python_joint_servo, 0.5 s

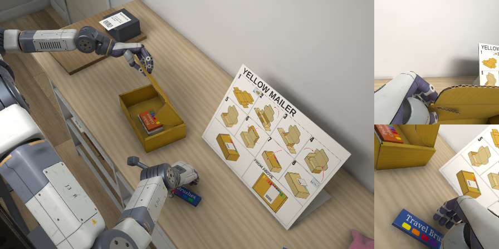R joints 6 64 -50 108 21 -31 42, 412 -301 890, 0 0 -100, 95 33 0, 52, tips 16 13 125, 21 81 126, 4 78 125, -12 79 122, -27 81 109. L joints 15 33 -37 101 44 -26 46, 548 60 1029, 13 -76 -63, -98 -1 -19, 0, tips 1 -39 122, 21 -49 123, 5 -54 125, -14 -60 123, -27 -50 109. Torso joints 900. Base. Camera 72 -798 1907, 38 51 -77, 80 -60 0
right.servo_j([0.112, 1.123, -0.874, 1.887, 0.370, -0.547, 0.729])
right.gripper.move(0.052)
right.move_thumb(0.016, 0.013, 0.125)
right.move_index(0.021, 0.081, 0.126)
right.move_middle(0.004, 0.078, 0.125)
right.move_ring(-0.012, 0.079, 0.122)
right.move_little(-0.027, 0.081, 0.109)
left.servo_j([0.258, 0.581, -0.648, 1.769, 0.760, -0.454, 0.803])
left.gripper.move(0.000)
left.move_thumb(0.001, -0.039, 0.122)
left.move_index(0.021, -0.049, 0.123)
left.move_middle(0.005, -0.054, 0.125)
left.move_ring(-0.014, -0.060, 0.123)
left.move_little(-0.027, -0.050, 0.109)
torso.move(0.900)
base.move(0.000, 0.000, 0.000)

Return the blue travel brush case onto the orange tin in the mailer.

right.servo_j([0.103, 1.088, -0.878, 1.839, 0.348, -0.523, 0.721])
right.gripper.move(0.035)
right.move_thumb(0.015, 0.021, 0.125)
right.move_index(0.021, 0.071, 0.126)
right.move_middle(0.004, 0.069, 0.125)
right.move_ring(-0.012, 0.069, 0.122)
right.move_little(-0.028, 0.072, 0.109)
left.servo_j([0.259, 0.580, -0.648, 1.769, 0.759, -0.455, 0.803])
left.move_thumb(0.015, -0.065, 0.113)
left.move_index(0.021, -0.042, 0.120)
left.move_middle(0.005, -0.044, 0.120)
left.move_ring(-0.013, -0.055, 0.121)
left.move_little(-0.027, -0.051, 0.109)
